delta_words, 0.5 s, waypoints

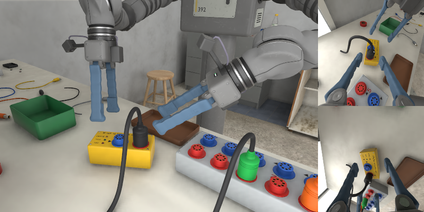R -128 247 498, 1 97 -26, 14 25 96, 86. L 13 235 440, -80 59 11, 13 0 99, 56. Camera 364, 0 43 91, 100 0 0

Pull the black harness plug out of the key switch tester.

R right 0 tipaway 0 L left 64 down 49 away 7 ccw 1
